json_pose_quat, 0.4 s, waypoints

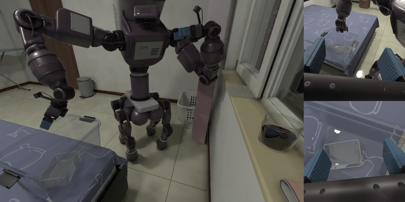R 388 -625 491, -18 -57 -80, -96 29 0, 94. L 498 51 872, -35 -93 -11, -91 36 -18, 94. Camera 1159 -421 882, -81 39 -43, 44 90 -2
{"right": {"position": [0.388, -0.625, 0.491], "rotation": [0.255, 0.565, -0.763, 0.186], "gripper": 0.094}, "left": {"position": [0.498, 0.051, 0.872], "rotation": [0.511, 0.366, -0.647, 0.431], "gripper": 0.094}}

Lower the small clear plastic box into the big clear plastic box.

{"done": true}
